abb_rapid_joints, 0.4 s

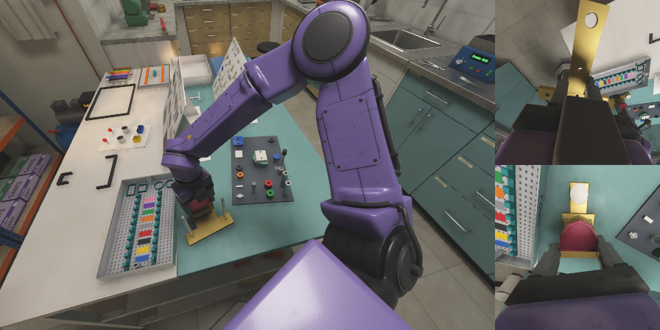R joints 140 20 32 116 115 56 38, 434 -133 78, 0 0 -100, 4 -100 0, 69. L joints 155 -15 -28 83 54 -98 35, 522 319 315, 0 0 -100, 51 -86 0, 34. Torso joints 737. Base. Head -40 49. Camera 111 -50 600, 50 -42 -75, -64 -77 0
T_ROB_R: MoveAbsJ [140.3,20.2,32.3,116.4,114.8,55.5,37.9], vmax, fine, tool0;
T_ROB_R: g_MoveTo 68.8;
T_ROB_L: MoveAbsJ [155.0,-14.8,-28.5,82.9,54.0,-97.7,35.0], vmax, fine, tool0;
T_ROB_L: g_MoveTo 33.6;
Set_torso [736.9];
Set_base [0.0,0.0,0.0];
Set_head [-40.0,48.7];

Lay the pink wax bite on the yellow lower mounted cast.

T_ROB_R: MoveAbsJ [139.3,19.8,32.0,116.4,114.3,54.2,39.0], vmax, fine, tool0;
T_ROB_R: g_MoveTo 64.9;
T_ROB_L: MoveAbsJ [155.0,-14.8,-28.4,82.8,54.0,-97.9,35.2], vmax, fine, tool0;
T_ROB_L: g_MoveTo 25.5;
Set_base [-0.1,0.0,0.0];
Set_head [-39.9,48.7];
